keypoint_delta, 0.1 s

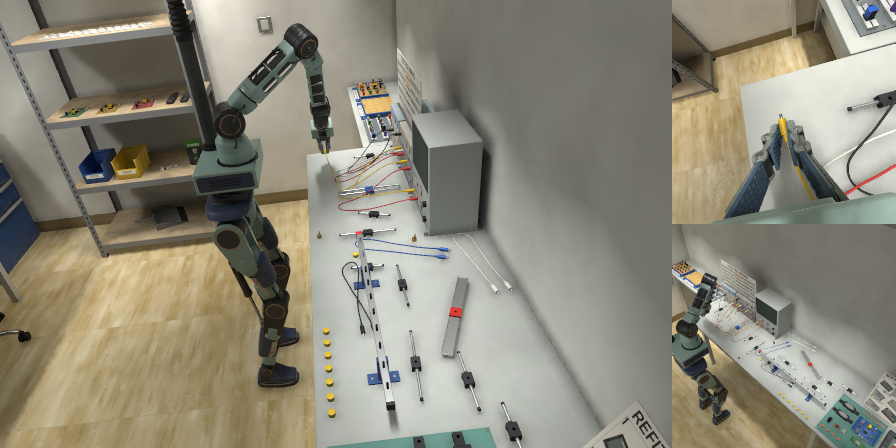R -146 911 2018, -3 87 50, 100 -1 7, 11. Base. Camera 994, -6 55 84, 99 10 0

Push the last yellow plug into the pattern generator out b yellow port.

R518453506535500503514500493
